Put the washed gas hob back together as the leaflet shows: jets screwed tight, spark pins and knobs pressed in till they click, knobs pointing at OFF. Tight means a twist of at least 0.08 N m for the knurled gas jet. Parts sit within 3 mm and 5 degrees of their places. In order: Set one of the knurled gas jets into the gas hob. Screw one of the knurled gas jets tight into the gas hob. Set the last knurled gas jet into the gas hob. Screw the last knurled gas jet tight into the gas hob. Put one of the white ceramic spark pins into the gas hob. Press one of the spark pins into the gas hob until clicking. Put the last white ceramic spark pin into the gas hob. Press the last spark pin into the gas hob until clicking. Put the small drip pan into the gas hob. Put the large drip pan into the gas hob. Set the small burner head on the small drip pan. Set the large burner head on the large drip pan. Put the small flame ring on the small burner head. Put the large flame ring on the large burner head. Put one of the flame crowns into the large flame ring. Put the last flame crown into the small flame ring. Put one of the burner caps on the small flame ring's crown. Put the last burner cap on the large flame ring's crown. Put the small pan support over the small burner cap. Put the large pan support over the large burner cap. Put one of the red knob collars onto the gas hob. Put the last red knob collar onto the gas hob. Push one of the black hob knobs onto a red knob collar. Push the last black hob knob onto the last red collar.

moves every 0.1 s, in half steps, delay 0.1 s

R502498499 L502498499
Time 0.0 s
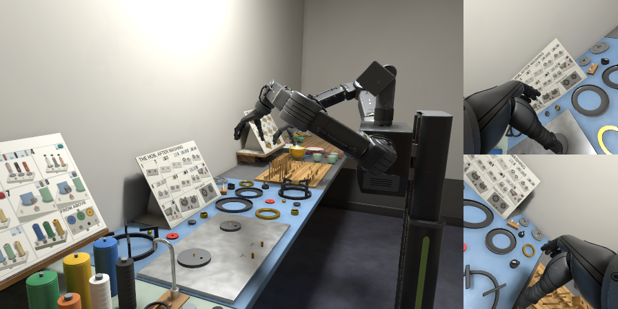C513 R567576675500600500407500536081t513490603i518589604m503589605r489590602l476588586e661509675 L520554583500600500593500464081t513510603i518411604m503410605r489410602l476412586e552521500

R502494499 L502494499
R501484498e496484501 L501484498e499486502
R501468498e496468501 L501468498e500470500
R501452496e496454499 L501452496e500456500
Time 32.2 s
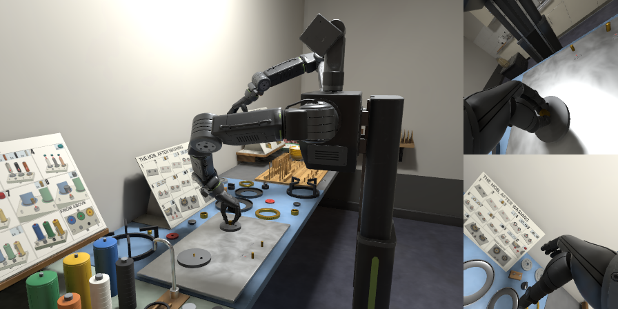C513 R510545641500600500407500536081t513490603i518589604m503589605r489590602l476588586e604478641 L501627555500600500400500500010t513473605i520451605m505451605r492464547l482465542e485537501

L502498499502450501500t500501500i500498500m500497500
L501498498502410501500t500501500i500497500m500497500
L501500498502382501500t500504499i500494500m500495500r500500501l500500501
L501498496500372500500t500504499r500501504l501502504
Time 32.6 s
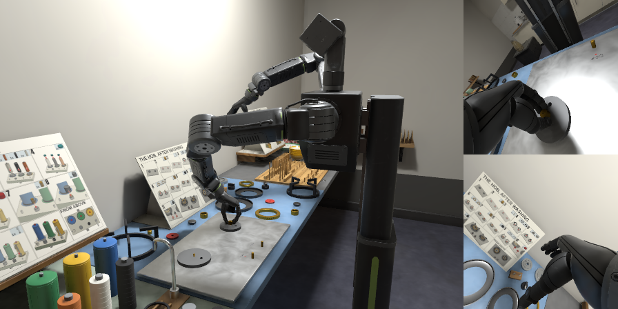C513 R510545641500600500407500536081t513490603i518589604m503589605r489590602l476588586e604478641 L501627555499600500410499457016t513476605i519448605m505447605r492464547l482465543e483535491

L503498497502370499500r500501503l500501503
L504496501503374497500t499501500i501499500r500501505l500501505
L502496501505396497500l500501503e501446521
L501498498502420501500r500501504l501501503e501470513
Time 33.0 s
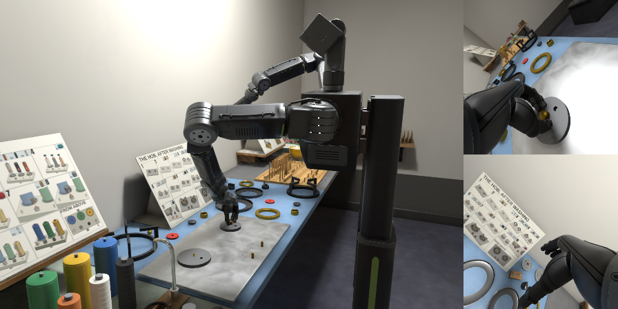C513 R510545641500600500407500536081t513490603i518589604m503589605r489590602l476588586e604478641 L502627555501600501464501407022t513479604i520444605m505444605r492466553l482467548e483525489

L498500493499436502500m500499500r500500502l501501502
L498502491498444501500t500499500r500500502
L499500496500436500500l500500501e496522484
L502498501502412501500e499556465
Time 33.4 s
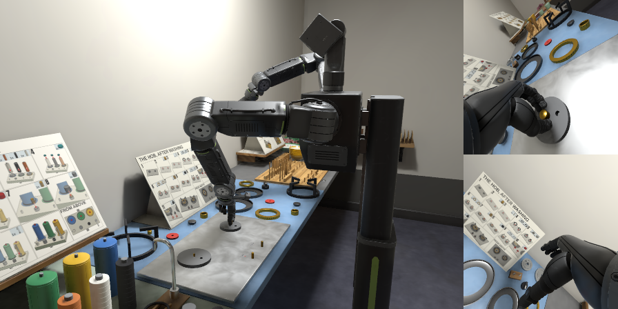C513 R510545641500600500407500536081t513490603i518589604m503589605r489590602l476588586e604478640 L501627555500600501502501400022t512478604i520444605m505443605r492466555l482468550e482525488

L502498501500390500500e506606439
L501500496500376500500e517636445
L501500490498388499500
L500500492500428500500
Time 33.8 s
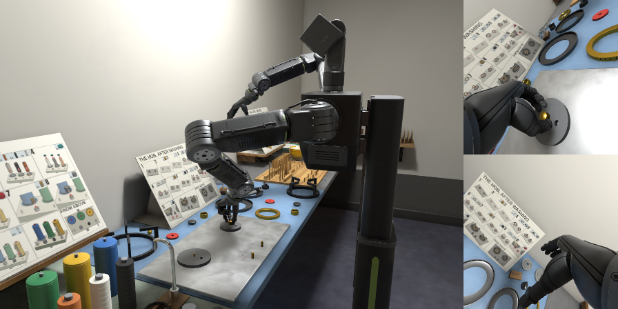C513 R510545641500600500407500536081t513490603i518589604m503589605r489590602l476588586e604478640 L501627555500600500559500420022t512478604i520444605m505443605r492466555l482468550e483539481

L503500497501468502500
hold
Lt500496500i500503500m500504500
L500498500500500500500i500504500
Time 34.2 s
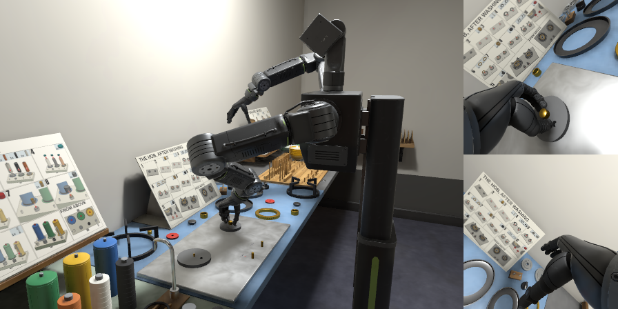C513 R510545641500600500407500536081t513490603i518589604m503589605r489590602l476588586e604478640 L501627555499600500576501435020t512477604i520445605m505444605r492466555l482468550e485548481

Lt500496500m500504500
Lt500496500i500504500m500504500
Li500504500m500504500
Lt500496500i500504500m500504500
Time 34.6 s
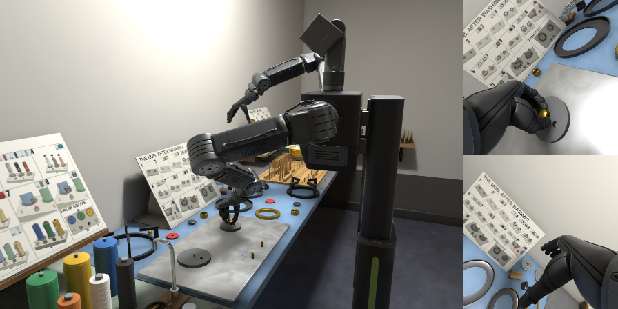C513 R510545641500600500407500536081t513490603i518589604m503589605r489590602l476588586e604478640 L501627555500600500576500435011t512473604i520450605m505449605r492466555l482468550e485548481

Lt500501500i500504500m500499500
Lt500499500i500502500m500501500
Lt501492498i499502499m500504499
Lt502485495i498505498m500507497r500500497l500500498
L502500499500516500500t501487496m500505497l501500498
L501500498500558500500t501486495i499506498m500506497
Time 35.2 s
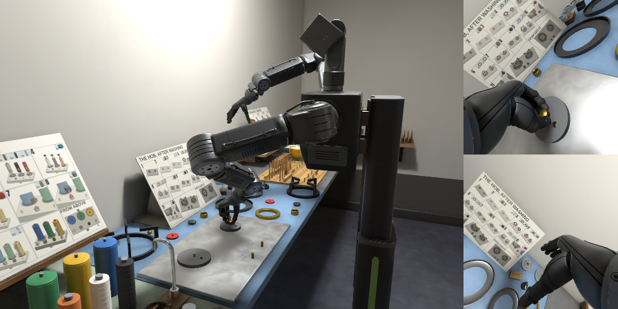C513 R510545641500600500407500536081t513490603i518589604m503589605r489590602l476588586e604478640 L501627555500600500576500435009t513472604i520452605m505450605r492466555l482468550e485548481

L501500498500600500500t501487496r500500498l501500498e491450464
L502498499500624500500t501486495r500500498e485420486
L502498499500630500500t501484494i499506497m500507497r500500498l500500498
L502498499500632500500t502482493i498507497r499500498l500500498
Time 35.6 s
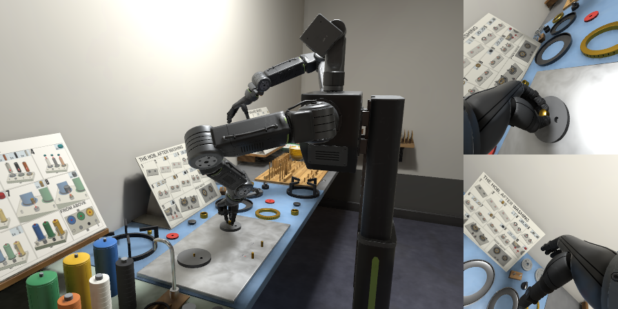C513 R510545640500600500407500536081t513490603i518589604m503589605r489590602l476588586e604478640 L501628555499600500536500407008t512472604i520453605m505451605r492466552l483468547e484540477

L501496502502628501500t502481493m499509496r499500498
L500496500500616500500t503481493r500500498l500499498e504438592
L501498498498604499500i499506498m499507497r500499498
L501498498496604501500e507500558
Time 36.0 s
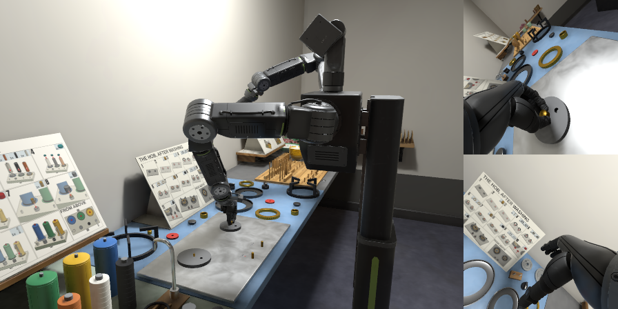C513 R510545641500600500407500536081t513490603i518589604m503589605r489590602l476588586e604478640 L501627555499600502453502412007t514473605i519453604m504453604r492466549l482467544e483524493

L502498499496614501500e504528545
Re498502501 L504498499498624501500t499481492r500499499l500499499e507556535
L502498499498630501500e510574534
L502498499498608501500e511568534
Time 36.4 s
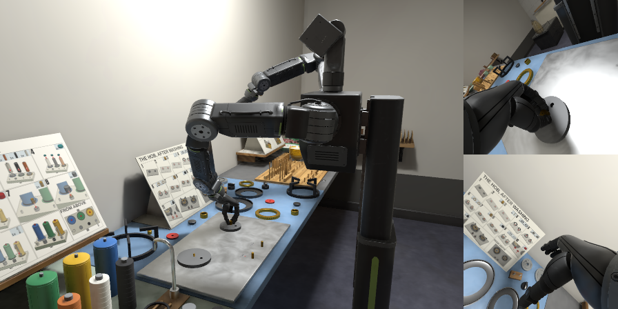C513 R510545641500600500407500536081t513490603i518589604m503589605r489590602l476588586e604478640 L501627555500600501411500455007t515472605i520453605m504453604r492465548l482466544e484528498

L502498499498564501500
hold
L502498499
hold
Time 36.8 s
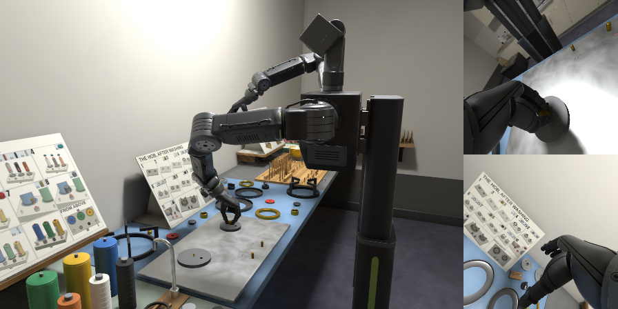C513 R510545641500600500407500536081t513490603i518589604m503589605r489590602l476588586e604478640 L501627555500600500400500501007t514472604i520452605m504452604r492465547l482466543e485536502

hold
Lt499491497i499504499m500503499
L504498499500498500500t500501500i500501500m500501500e500510494
L504498499500494500500i500499500m500499500e499514489
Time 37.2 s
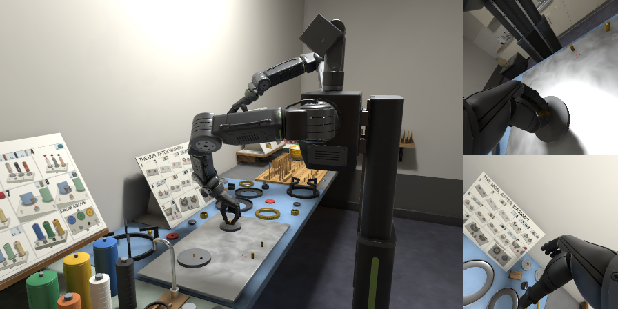C513 R510545641500600500407500536081t513490603i518589604m503589605r489590602l476588586e604478640 L501627555500600500400500501008t514472604i520452605m504452605r492465547l482466543e485536502

L502498499500486500500t500501500i500498500m500498500e498514479
L501500498502450501500t500501500i500497500m500497500
L501500498502410501500t500501500i500497500m500496500
L501498498502382501500t499504500i500494500m500495500r500501502l500501503
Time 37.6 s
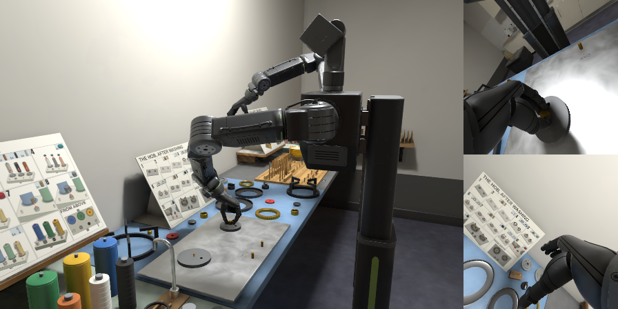C513 R510545641500600500407500536081t513490603i518589604m503589605r489590602l476588586e604478640 L501628555499600500403499474014t514475605i520449605m504449605r492465547l482466543e484537495

L501498496502372501500m501495500r500501505
L502498499502370499500l501502503
L504496501503374497500t499500500l500501504
L502494501503396497500r500500502l500500503e501438527
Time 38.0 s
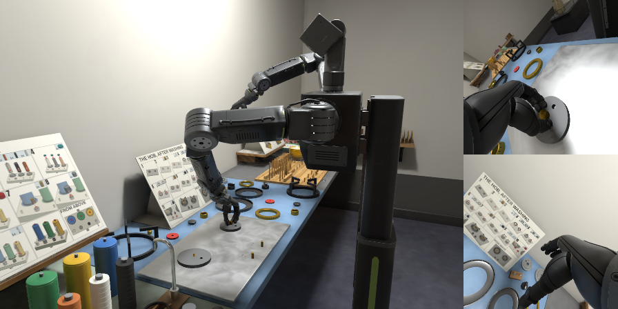C513 R510545640500600500407500536081t513490603i518589604m503589605r489590602l476588586e604478640 L501628555500600500450500414022t513478605i520444605m505444605r492466552l482468547e482528488

L499496496502422501500e502468517
L496502493499440502500r500500502l500500501
L498502491498446501500l500500501
L499500496500444500500r500500502e499514489
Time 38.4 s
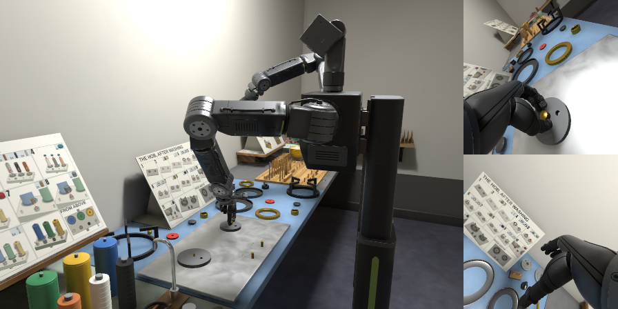C513 R510545641500600500407500536081t513490603i518589604m503589605r489590602l476588586e604478640 L501627555500600500491500400021t512478605i520444605m505444605r492466554l482467549e483524489

L502498501502422501500e498544468
L502498501502398501500e503592443
L503500497500380500500e515634438
L500502492498380499500
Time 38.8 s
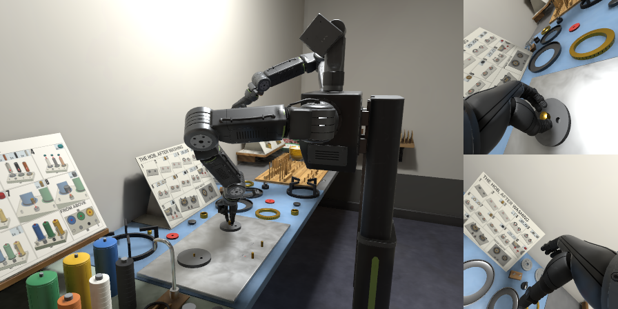C513 R510545641500600500407500536081t513490603i518589604m503589605r489590602l476588586e604478640 L501627556500600501546501411021t512478605i520444605m505444605r492466555l482467550e483537482

L500500492498414499500
hold
L502498501501486502500
Lt500497500i500503500m500502501
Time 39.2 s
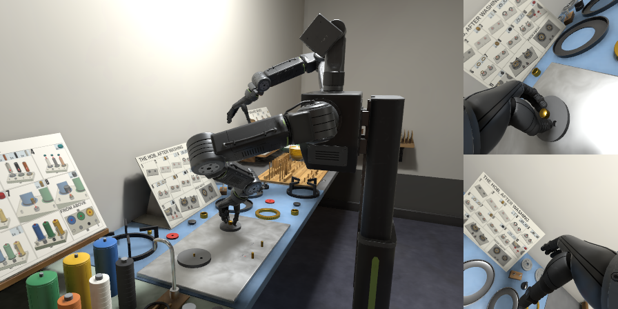C513 R510545641500600500407500536081t513490603i518589604m503589605r489590602l476588586e604478640 L501627555500600500576500435021t512478605i520444605m505444605r492466555l482467550e485548481

Lt500494500i500505500m500504501
Lm500504500
Lt500495500i500505500m500506500
Lt500495500i500505500m500506500
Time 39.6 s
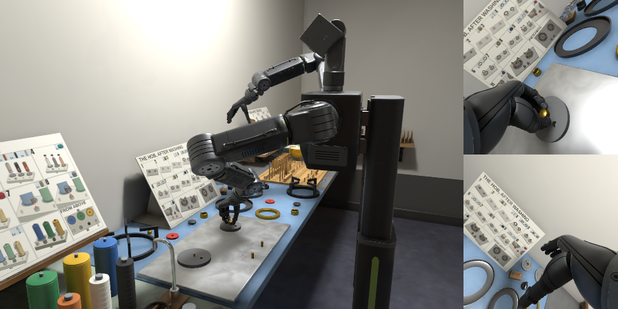C513 R510545641500600500407500536081t513490603i518589604m503589605r489590602l476588586e604478640 L501627555500600500576500435012t512473605i520449605m505448605r492466555l482467550e485548481

Lt500500499i500505500m500501500
L501500498500508500500t500497499i499501500m500502499
L501500498500546500500t501490496i499503498m500505497r500500499
L501500498500588500500t502483494i498506497m500508496r500500497l501500498e492456462
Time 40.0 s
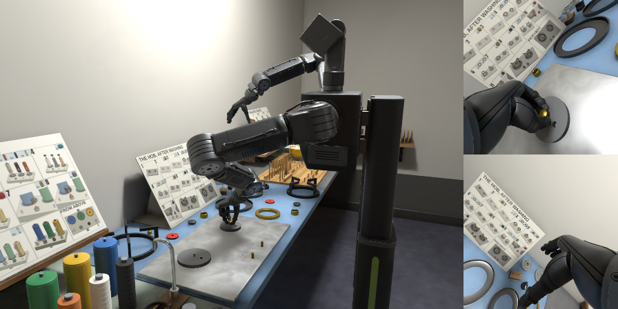C513 R510545641500600500407500536081t513490603i518589604m503589605r489590602l476588586e604478640 L501627555500600500570500429009t513473604i520451606m505450605r492466555l482467550e485547480

L502500499500620500500
L502498499500630500500t501482494i499507498m499508497e485406519
L501498498500632500500t501481493i499507497m499509496r500500498l501500498
L500496500500630500500t501480492i499507497r500500498
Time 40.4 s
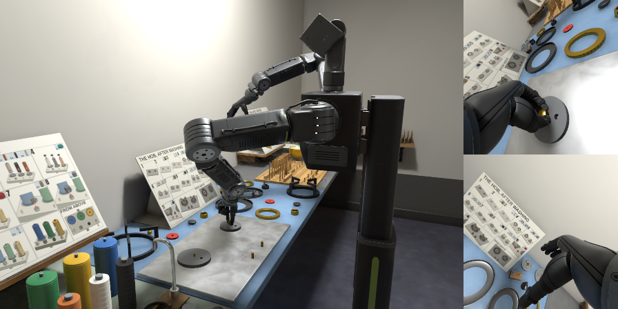C513 R510545640500600500407500536081t513490603i518589604m503589605r489590602l476588586e604478640 L501628555499600500513500401007t514471604i520453605m505451605r492466553l482467548e483538478

L499496502501622498500r500500498l500500498e502432592
L500496500498612499500t498481493r500500498l500500498
L501498498496610501500i499504499m500505498r500500498e507496564
L502498499498618501500e505524549
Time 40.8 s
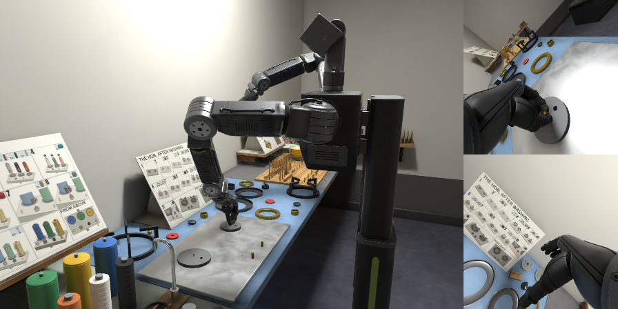C513 R510545641500600500407500536081t513490603i518589604m503589605r489590602l476588586e604478640 L501628555500600501436500423006t517471604i520454604m505452604r492466550l482467545e483524495

Re498504501 L502498501498626499500t495480492i498505498m500506497r499499498l500499498e507554537
L502498501498632501500e510570538
L500498500498612501500e512568532
L500498500498568501500t494480492r500499499l500499499
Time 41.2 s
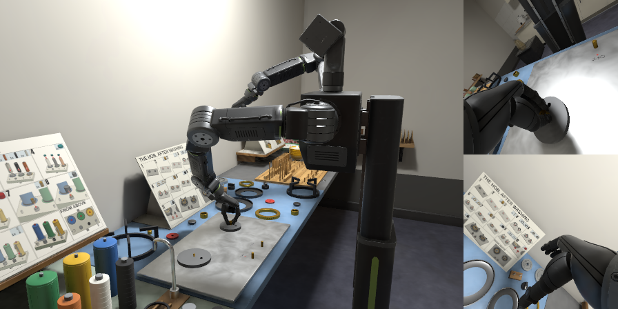C513 R510545641500600500407500536081t513490603i518589604m503589605r489590602l476588586e604478640 L501628554500600501401500489006t516471604i519453605m505452605r491465548l482466543e485534501

hold
hold
hold
hold
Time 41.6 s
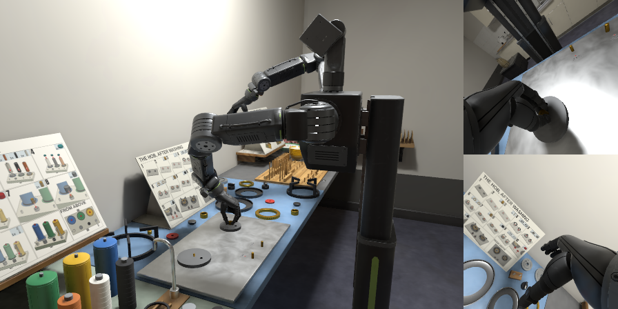C513 R510545641500600500407500536081t513490603i518589604m503589605r489590602l476588586e604478640 L501628554500600500400500501006t514470604i519453605m505450605r492465547l482465543e485536502

L502498499t495482492m500509496r500499499
hold
hold
L502498501
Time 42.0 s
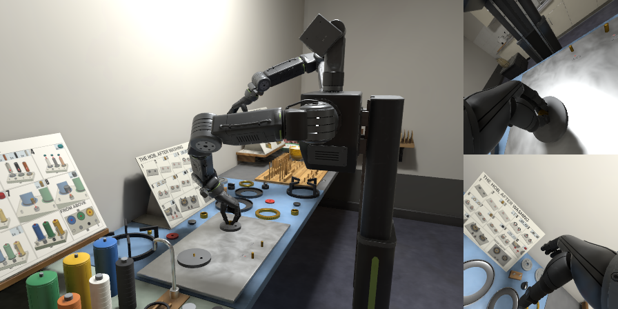C513 R510545641500600500407500536081t513490603i518589604m503589605r489590602l476588586e604478640 L501628554500600500400500501006t512470604i519453604m505450605r492464547l482465543e485536502

Lt497483493
L504498501t499492497i500502499m500505498
L505498503t501500500i500499500m500501500
L505498505502496501500t500501500m500499500e500510494
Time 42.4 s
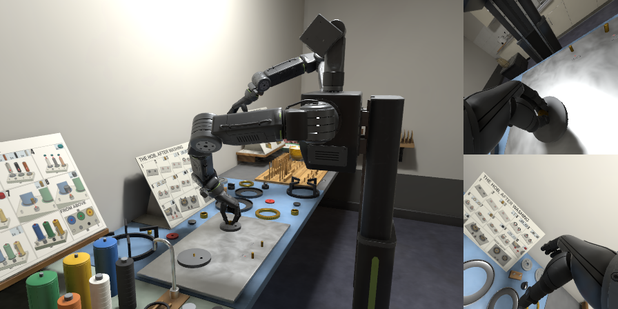C513 R510545641500600500407500536081t513490603i518589604m503589605r489590602l476588586e604478640 L501628554500600500400500501008t512471604i520453604m505449605r492464547l482465543e485536502

L505498503502492501500t500501500i500498500m500498500e499512489
L504500501500466500500t499501500i500498500m500497500e495510465
L502498501500426500500t499502500i500497500m500496500
L502500499500392500500t499504499i500495500m500496500r500501501l500502502
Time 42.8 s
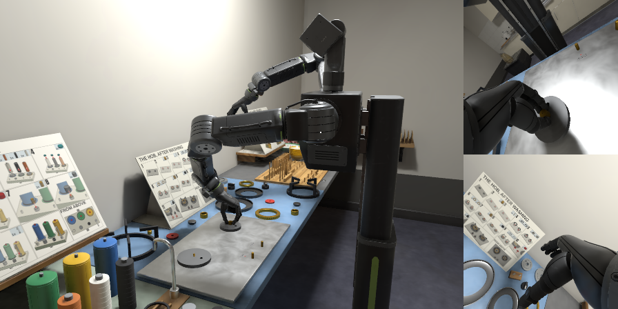C513 R510545641500600500407500536081t513490603i518589604m503589605r489590602l476588586e604478640 L501628555500600500402499481014t513475605i520449605m505446605r492464547l482465543e484537497

L501498496502374501500t499504500i500495501r500502505l500501504
L501498496502370501500t500503500r500501504
L504496499502370499500t500501500m501500500r500502504l500500502
L504494501505386497500i500499500r500501504l500500503
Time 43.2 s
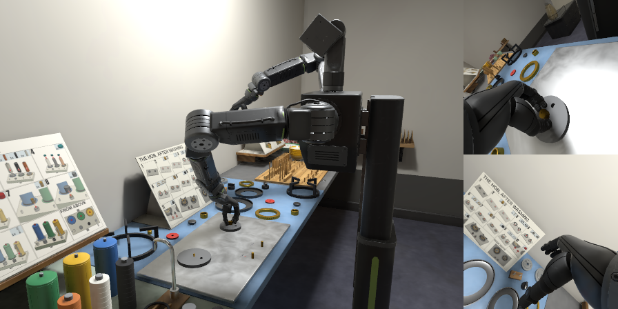C513 R510545640500600500407500536081t513490603i518589604m503589605r489590602l476588586e604478640 L501628555499600499443499418021t512478604i520444606m505444605r492466551l482466546e482529488

L502496501504410499500r500501504e501460519
L499498496502432501500r500499503
L498502491498444501500r500500501l500500501e500506494
L500500494498446501500r500500501l501501501e499510489
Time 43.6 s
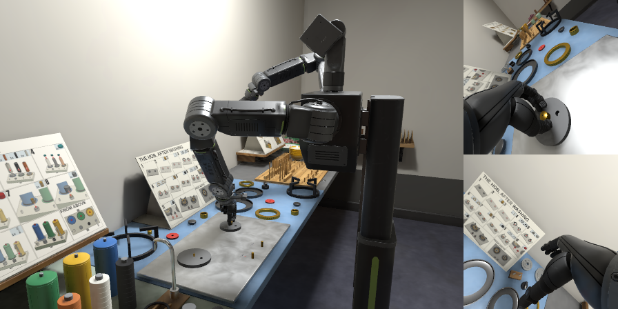C513 R510545641500600500407500536081t513490603i518589604m503589605r489590602l476588586e604478640 L501627555500600501489501401022t512478604i520444605m506444605r492466555l482467549e483524490

L501500498500426500500e499538475
L502500501502400501500e502586447
L502500499502380501500e511628435
L502500492500376500500e522636458
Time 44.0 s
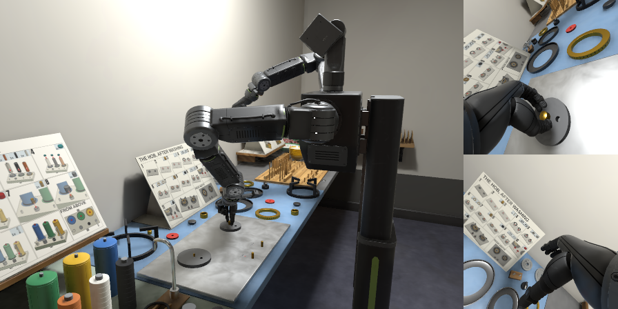C513 R510545641500600500407500536081t513490603i518589604m503589605r489590602l476588586e604478640 L501628556500600501543501410022t512478604i520444605m506444605r492466556l482468550e483536482

L500500492500408500500
L501500496499450502500
hold
Lt500499500i500502500m500502500
